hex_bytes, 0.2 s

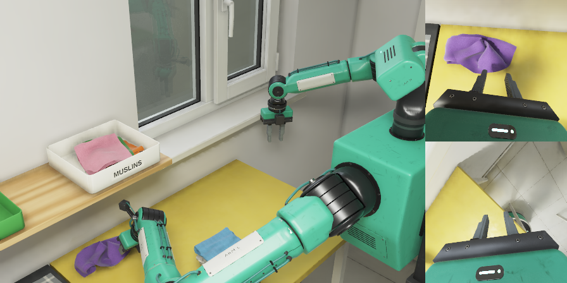R 234 965 1738, 0 100 0, 98 0 21, 34. L -257 1070 1242, -40 81 43, 78 5 63, 42. Base. Camera 1907, 0 49 87, 100 0 0

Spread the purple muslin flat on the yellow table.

800800800800800800AFC8638FB85C7F17F28559ED800800800
